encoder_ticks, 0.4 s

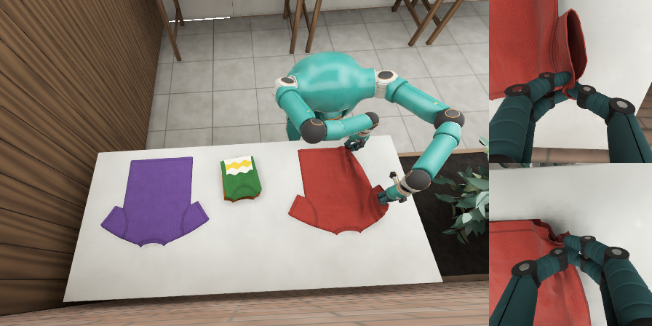R joints 139 25 -89 113 104 -71 25, 308 105 849, 1 3 -100, 1 100 3, 0, tips 0 1 141, 12 0 143, -12 0 144. L joints 131 56 -92 76 108 -86 -44, 609 154 912, 2 0 -100, 1 100 0, 0, tips 0 3 141, 12 -7 144, -12 -7 144. Torso joints 353. Base. Camera 888 -434 1963, -43 -1 -90, 6 100 -4
3635,2335,1039,3330,3229,1242,2327,0,0,1,141,12,0,143,-12,0,144,3541,2685,996,2914,3281,1067,1546,0,0,3,141,12,-7,144,-12,-7,144,353,0,0,2048

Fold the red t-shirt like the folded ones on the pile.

3631,2370,1039,3371,3207,1277,2338,0,0,23,125,12,-18,133,-12,-19,133,3572,2635,1005,2876,3287,1026,1567,0,0,-18,127,12,12,134,-12,12,134,354,0,0,2048
